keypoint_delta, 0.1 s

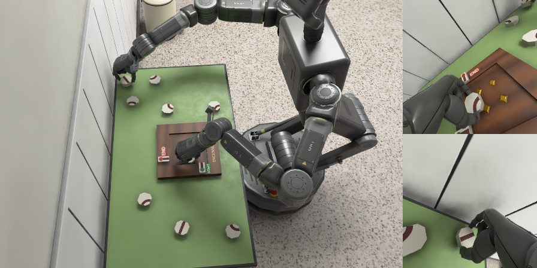R -321 1197 1061, 0 100 0, -99 0 15, 30, tips 15 15 124, 15 74 125, 7 45 63, -10 42 56, -22 42 51. L -43 1193 673, 0 100 0, 100 0 9, 29, tips 15 -16 125, 15 -75 125, 6 -45 62, -10 -43 56, -22 -42 51. Camera 2027, 0 84 54, 100 -1 0

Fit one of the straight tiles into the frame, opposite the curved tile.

R520475478485501505515501496t500513499i501488498m500500500r500500500l501499500 L500497500505501501496501500t500501500i500498500m500500500r500501500l500500500
